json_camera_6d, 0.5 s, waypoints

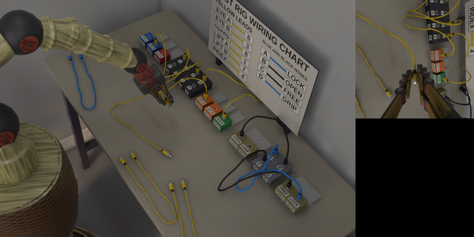R -44 -71 1784, 33 39 86, 82 -57 -5, 13. Base. Camera 1502, 1 -63 -78
{"arm": {"position": [-0.044, -0.071, 1.784], "rotation": [-0.466, -0.722, 0.512, 0.821, -0.568, -0.055], "gripper": 0.013}, "base": [0.000, 0.000, 0.000]}

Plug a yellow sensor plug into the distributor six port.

{"arm": {"position": [-0.059, -0.175, 1.812], "rotation": [-0.303, -0.930, 0.206, 0.784, -0.366, -0.501], "gripper": 0.000}, "base": [0.000, 0.000, 0.000]}
